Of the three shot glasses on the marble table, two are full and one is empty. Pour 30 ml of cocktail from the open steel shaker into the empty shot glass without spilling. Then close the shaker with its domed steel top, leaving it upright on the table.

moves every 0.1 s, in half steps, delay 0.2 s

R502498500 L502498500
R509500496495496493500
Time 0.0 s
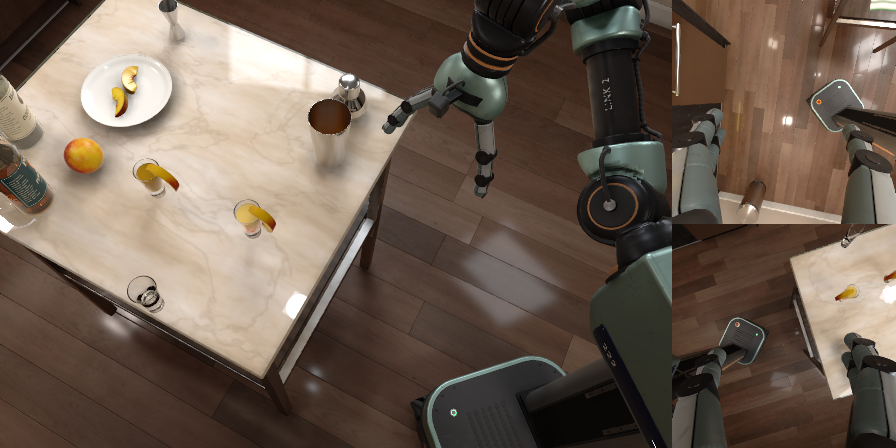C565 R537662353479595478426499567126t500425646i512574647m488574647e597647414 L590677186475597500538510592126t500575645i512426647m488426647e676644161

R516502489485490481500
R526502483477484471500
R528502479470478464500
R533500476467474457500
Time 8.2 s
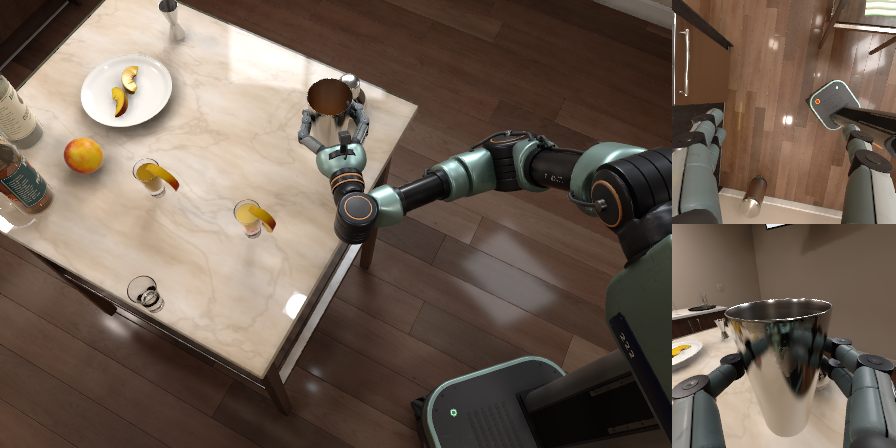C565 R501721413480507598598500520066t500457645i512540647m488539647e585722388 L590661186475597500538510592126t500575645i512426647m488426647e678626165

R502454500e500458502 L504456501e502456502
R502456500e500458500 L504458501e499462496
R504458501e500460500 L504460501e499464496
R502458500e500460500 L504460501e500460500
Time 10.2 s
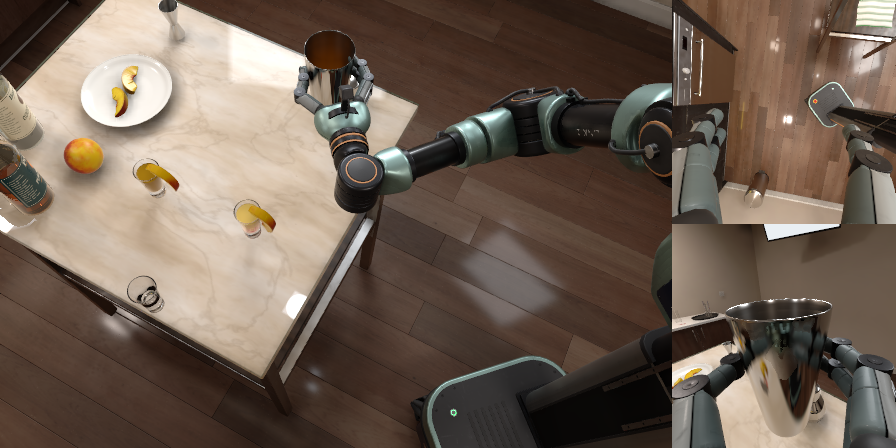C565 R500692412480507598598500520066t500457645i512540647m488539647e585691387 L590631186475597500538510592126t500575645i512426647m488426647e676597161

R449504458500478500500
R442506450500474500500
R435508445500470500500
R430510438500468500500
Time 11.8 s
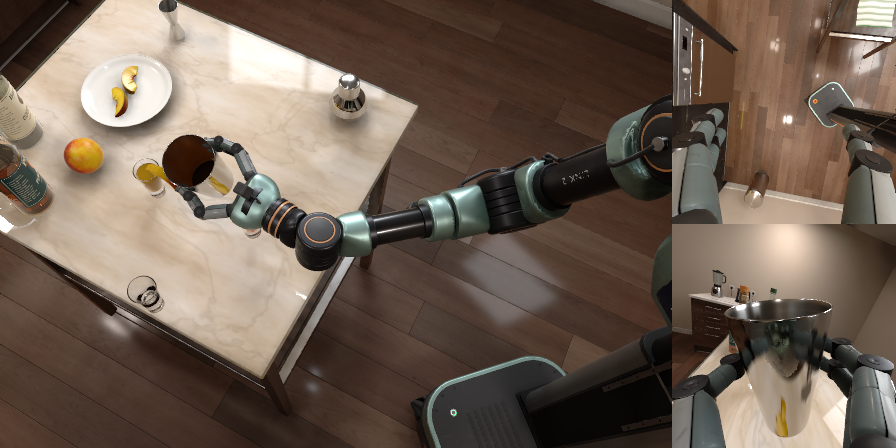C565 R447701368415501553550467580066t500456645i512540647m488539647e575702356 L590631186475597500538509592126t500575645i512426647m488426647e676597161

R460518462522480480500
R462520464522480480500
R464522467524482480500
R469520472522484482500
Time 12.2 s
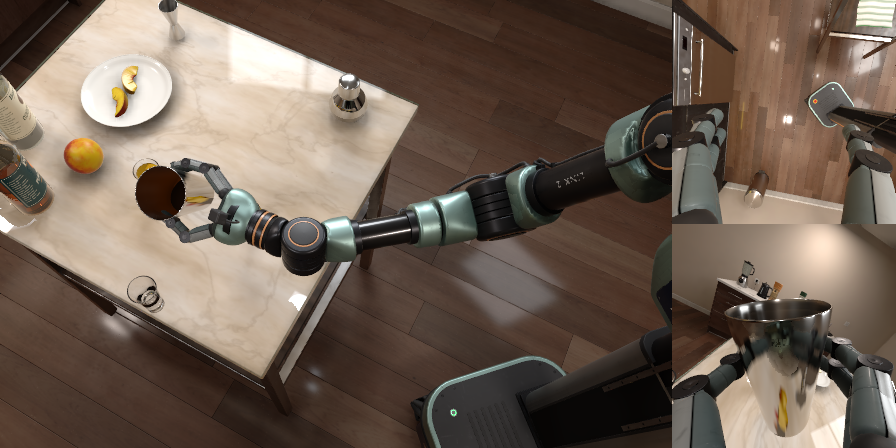C565 R437706359409506540531447579066t500456645i512540647m488539647e570701353 L589631186475597500538509592126t500575645i512426647m488426647e676597161

R472518474520486481500
R476518477518488483500
R479516480515490487500
R486510487512494490500
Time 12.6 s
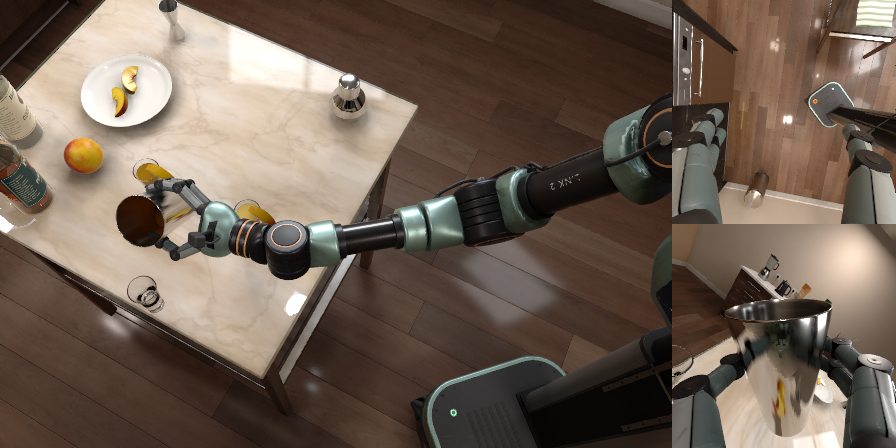C565 R430711352406513531514432572066t500456645i512540647m488539647e564698349 L589631186475597500538509592126t500575645i512426647m488426647e677597161

R491506492510496492500
R497502495507496495500
R500500498
hold
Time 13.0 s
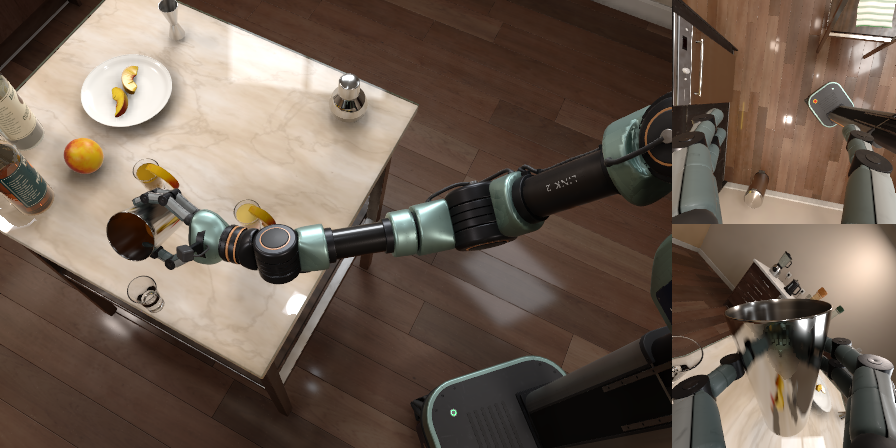C565 R427714349406518528506425566066t500456645i512540647m488539647e560697347 L589631186475597500538509592126t500575645i512426647m488426647e677598161

hold
hold
hold
hold
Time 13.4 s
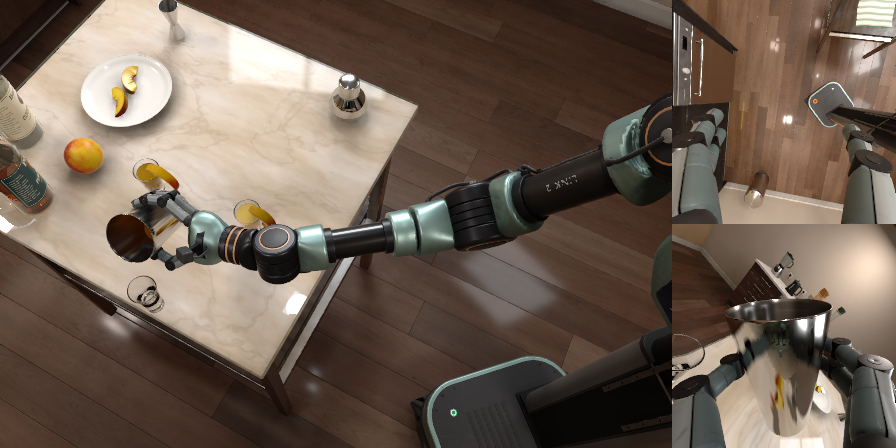C565 R426715349406518528505425565066t500456645i512540647m488539647e560696347 L590631186475597500538509592126t500575645i512426647m488426647e677598161

hold
R504494503
hold
hold
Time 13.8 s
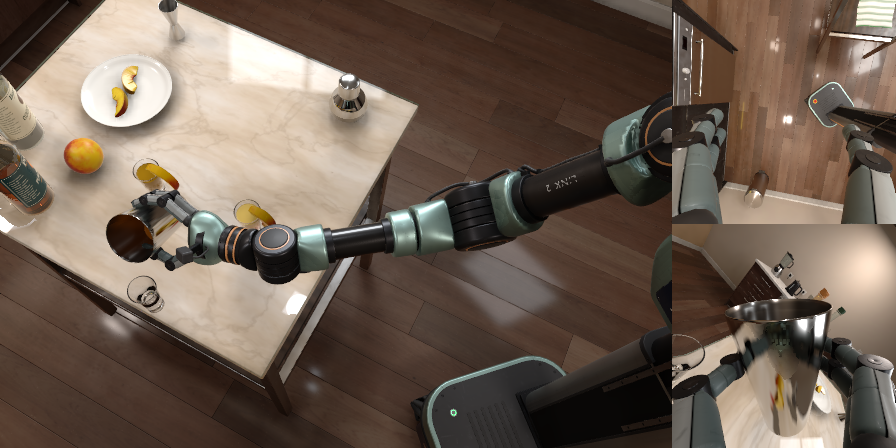C565 R426714349406518528505425566066t500456645i512540647m488539647e560696347 L589631186475597500538509592126t500575645i512426647m488426647e677598161

hold
R507522497513502494500
R508544491525502488500
R505552487529502487500
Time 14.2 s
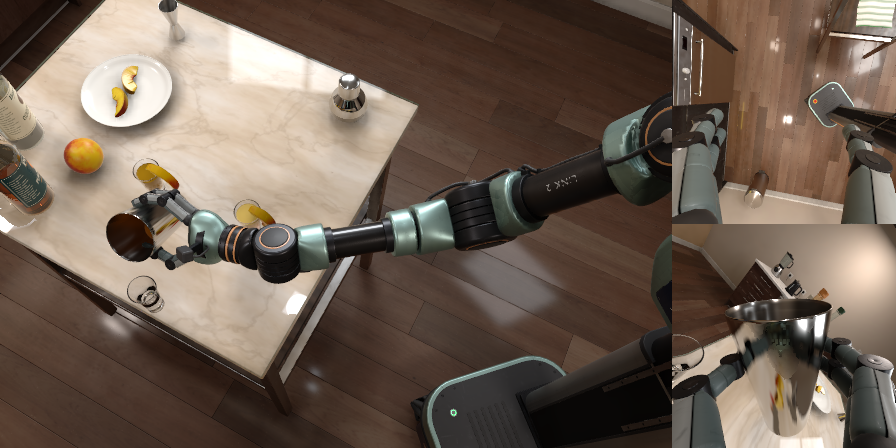C565 R427715349406518528505424565066t500456645i512540647m488539647e560696347 L589631186475597500538509592126t500575645i512426647m488426647e677597161

R500542488528500491500
R500538488526500491500
R500526490524500492500
R499514494520500494500
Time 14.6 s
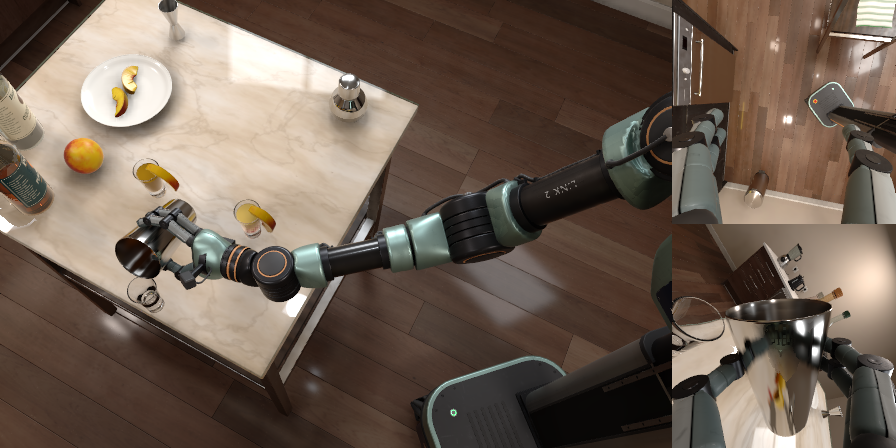C565 R427726346407519533498412547066t500456645i512540647m488539647e558695341 L589631186475597500538509592126t500575645i512426647m488426647e677597161

R501506496515500495500
R502498498511500494500
R502492498509500496500
R502492498509500498500
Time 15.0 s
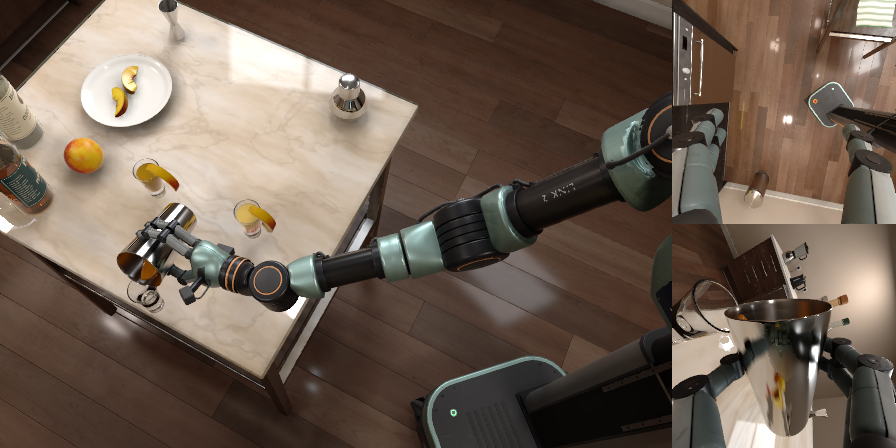C565 R426729345408519535495407536066t500456645i512540647m488539647e555693338 L589631186475597500538509592126t500575645i512426647m488426647e677598161

R502492500507500497500
R502494500504500499500
R502494500504500499500
R502494500504500499500
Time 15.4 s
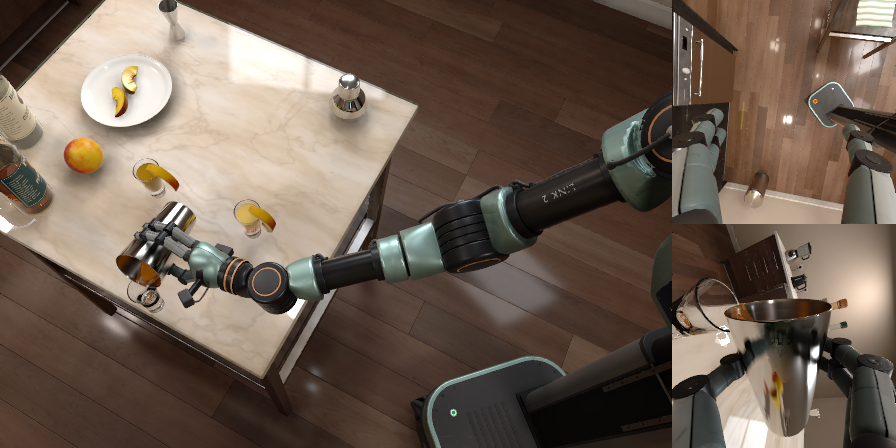C565 R426728344409519536492405530066t500456645i512540647m488539647e555693337 L589631186475597500538509592126t500575645i512426647m488426647e677598161

R502494500
R504496501502500498500
R504496501
R502496500502500500500
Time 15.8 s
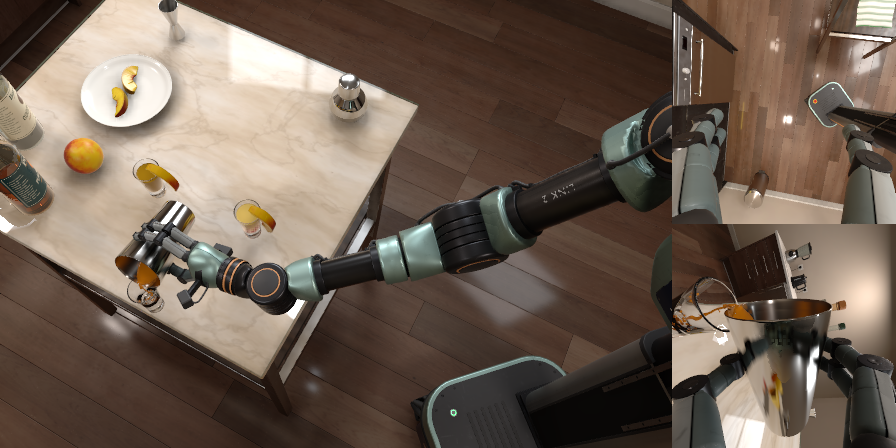C565 R426728344409519537491404528066t500456645i512540647m488539647e554693337 L589631186475597500538509592126t500575645i512426647m488426647e677598161

R502496500
hold
hold
hold
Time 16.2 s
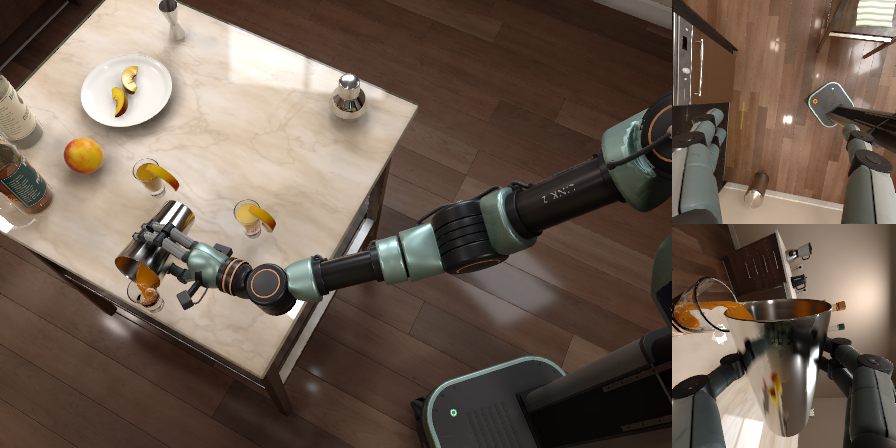C565 R426728344409519537491404527066t500456645i512540647m488539647e554693336 L589631186475597500538509592126t500575645i512426647m488426647e677598161

hold
hold
hold
hold
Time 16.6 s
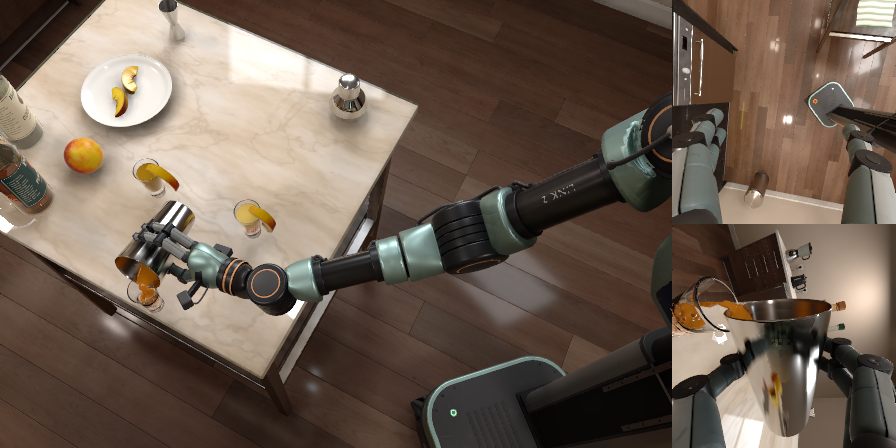C565 R426728344409519537491404527066t500456645i512540647m488539647e554693336 L589631186475597500538509592126t500575645i512426647m488426647e677598161

hold
hold
hold
hold
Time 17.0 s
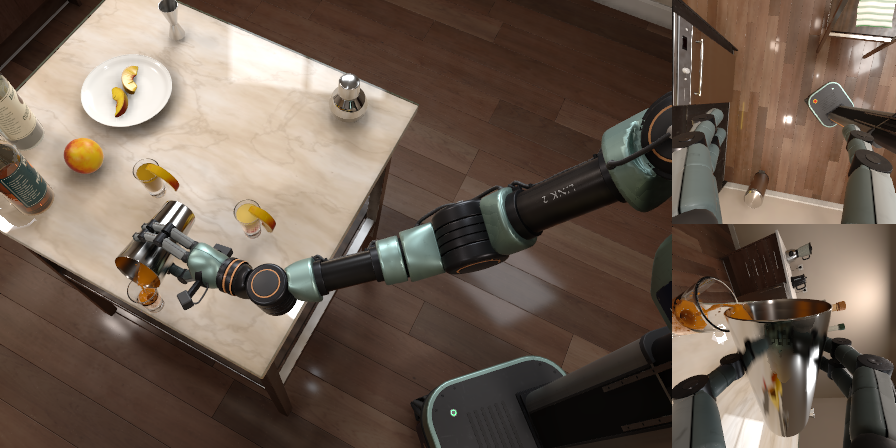C565 R426728344409519537491404527066t500456645i512540647m488539647e554693336 L589631186475597500538509592126t500575645i512426647m488426647e677598161

hold
hold
hold
R504496503498500500500
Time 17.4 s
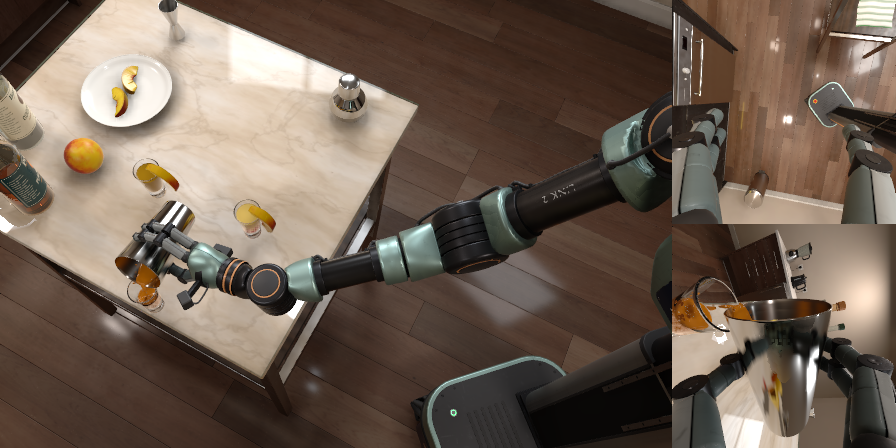C565 R426728344409519537491404527066t500456645i512540647m488539647e554693336 L589631186475597500538509592126t500575645i512426647m488426647e677598161

hold
hold
R502498500
hold
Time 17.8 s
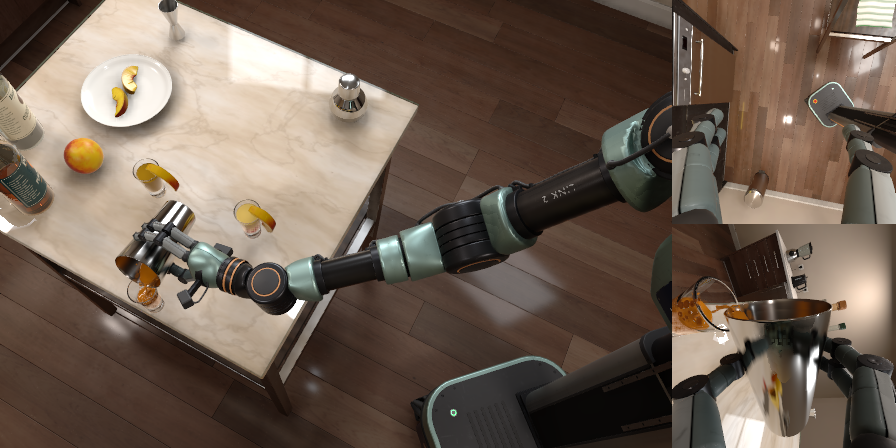C565 R426728344409519537491404527066t500456645i512540647m488539647e554693337 L589631186475597500538509592126t500575645i512426647m488426647e677598161

hold
hold
hold
R504496503
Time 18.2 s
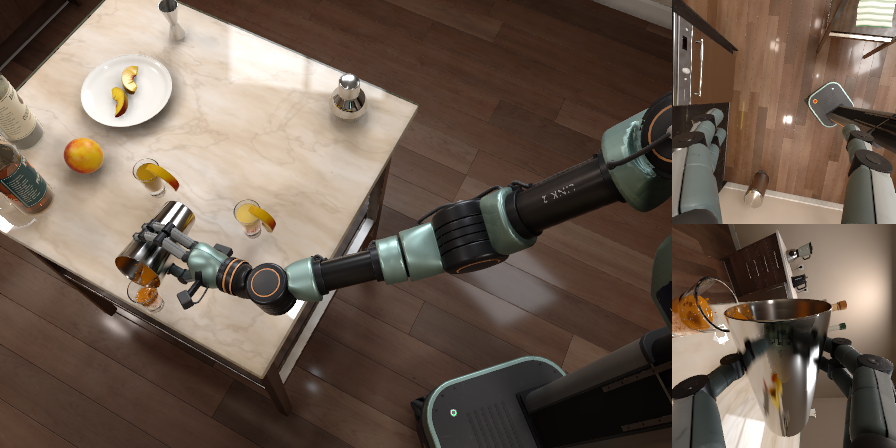C565 R426728344409519537491404528066t500456645i512540647m488539647e554693337 L589631186475597500538509592126t500575645i512426647m488426647e677598161

hold
hold
hold
hold
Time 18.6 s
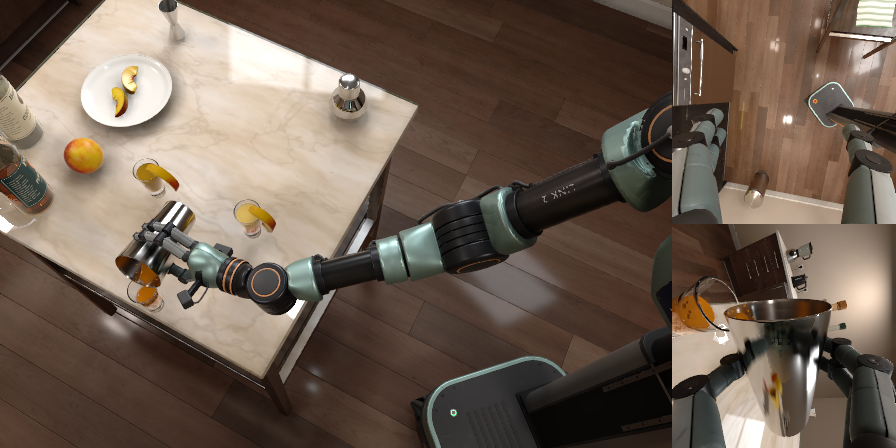C565 R426728344409519537491404528066t500456645i512540647m488539647e554693337 L590631186475597500538509592126t500575645i512426647m488426647e677598161

hold
hold
hold
hold
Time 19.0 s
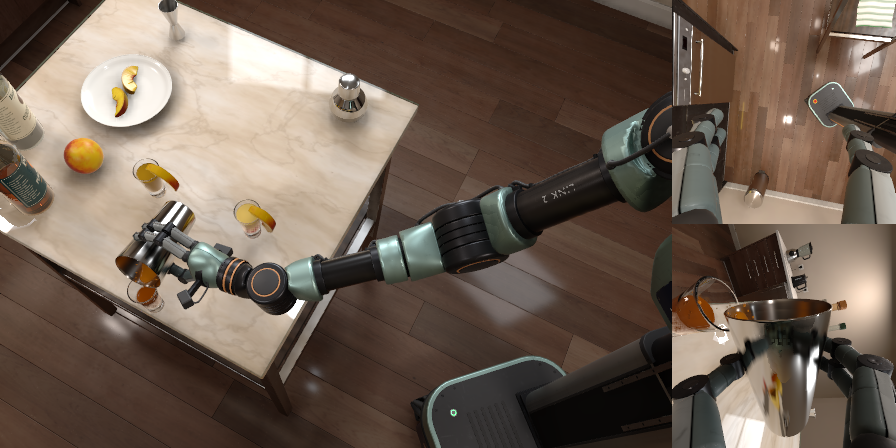C565 R426728344409519537491404527066t500456645i512540647m488539647e554693337 L589631186475597500538509592126t500575645i512426647m488426647e677598161

R502494500502500500500
R502494500504500501500
hold
R502496500502500498500
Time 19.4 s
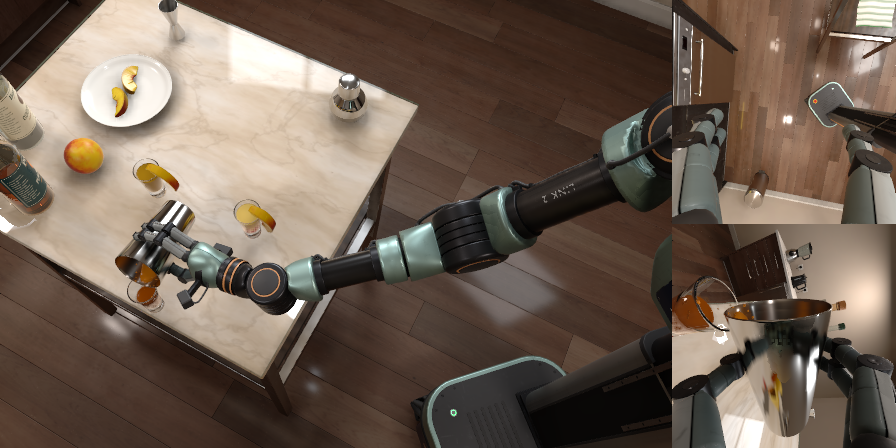C565 R426728344409519537491404527066t500456645i512540647m488539647e554693337 L589631186475597500538509592126t500575645i512426647m488426647e677598161

hold
R504496501
R504498501498500502500
R504502503493500503500
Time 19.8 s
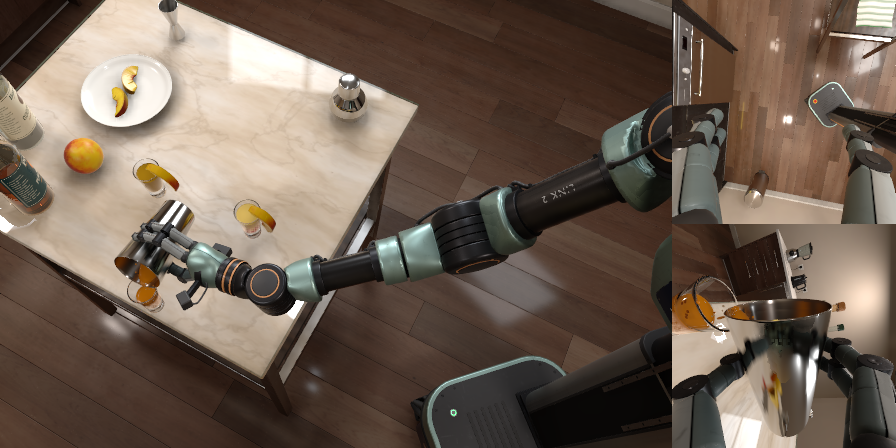C565 R426728344409519537490404525066t500456645i512540647m488539647e554693336 L589631186475597500538509592126t500575645i512426647m488426647e677598161

R503504505487500504500
R504506509480500506500
R506506509476500508500
R508502512476500510500
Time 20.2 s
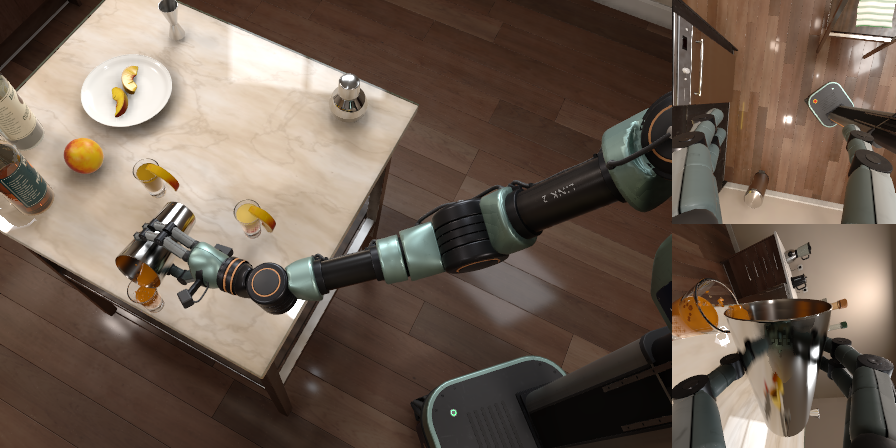C565 R426729344409519536493406532066t500456645i512540647m488539647e554693337 L589631186475597500538509592126t500575645i512426647m488426647e677598161

R508496514476500510500
R506494511480500506500
R505496507485500505500
R503496505
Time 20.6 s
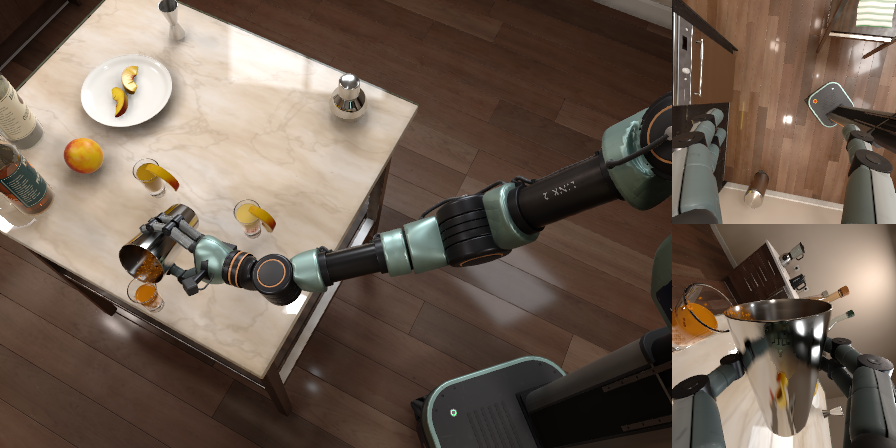C565 R427730347407519532499413549066t500456645i512540647m488539647e556694340 L589631186475597500538509592126t500575645i512426647m488426647e677598161

R503496505498500502500
hold
hold
R502498500500500500500
